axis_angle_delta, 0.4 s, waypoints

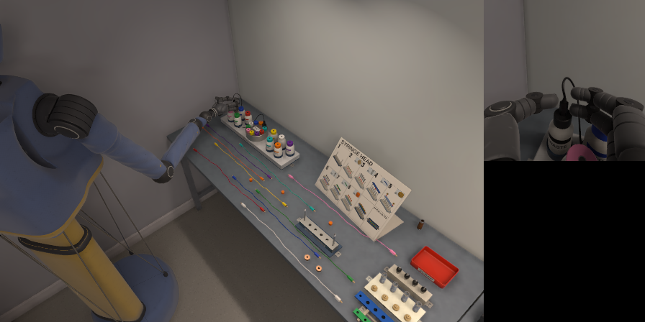R 1038 -519 155, 89 -46 -8, -46 -89 4, 18, tips 0 -21 158, 15 19 160, -15 20 160. Base. Camera -709 -1126 1402, 67 24 -70, 23 -97 -10

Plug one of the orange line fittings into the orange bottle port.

position: -0.6 0.3 0.6; rotation: 0.07 1.00 -0.01 0.5; thumb: 0.0 0.0 0.0; index: 0.0 0.1 0.0; middle: 0.0 0.0 0.0
base: 0.0 0.0 0.0
